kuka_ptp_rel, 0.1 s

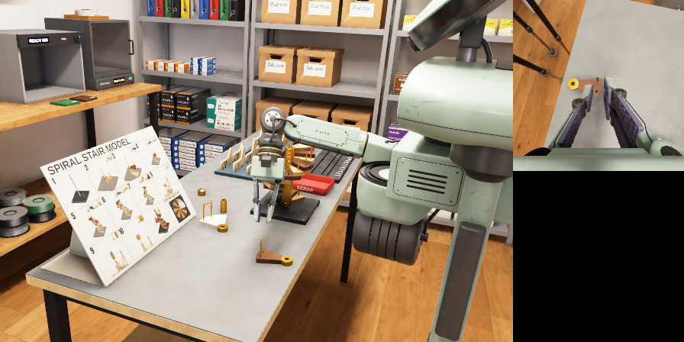R joints 91 92 -79 107 -55 100 -87, 565 -173 113, -17 47 -87, 94 34 0, 18. Torso joints 607. Base. Camera 112 755 604, 43 -84 -34, -88 -47 4

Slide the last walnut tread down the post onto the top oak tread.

PTP_REL {A1 -0.37, A2 -0.20, A3 -0.20, A4 0.29, A5 -0.31, A6 0.25, A7 -0.76}
